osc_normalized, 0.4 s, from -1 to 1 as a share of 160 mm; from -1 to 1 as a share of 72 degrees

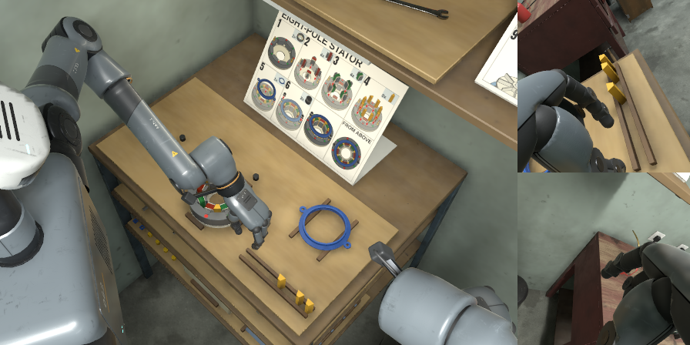R 554 -242 495, 0 0 -100, 100 0 0, 71, tips 17 -13 122, 29 105 124, 6 44 75, -13 40 67. L 395 178 108, -3 -1 -100, -60 80 1, 21, tips 17 -20 124, 26 -72 125, 6 -44 75, -13 -41 66. Base. Camera 241 -392 1200, 17 55 -82, 95 -31 -1

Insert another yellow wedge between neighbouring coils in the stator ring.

[0.000, 0.000, 0.000, 0.000, 0.000, 0.000, -0.48, 0.000, 0.000, 0.000, 0.000, 0.000, 0.000, 0.000, 0.000, 0.000, 0.000, 0.000, 0.000, 0.176, -0.513, -0.017, 0.006, -0.005, 0.429, 0.56, 0.000, 0.000, 0.000, 0.000, 0.000, 0.000, 0.000, 0.000, 0.000, 0.000, 0.000, 0.000, 0.000, 0.000, 0.000]
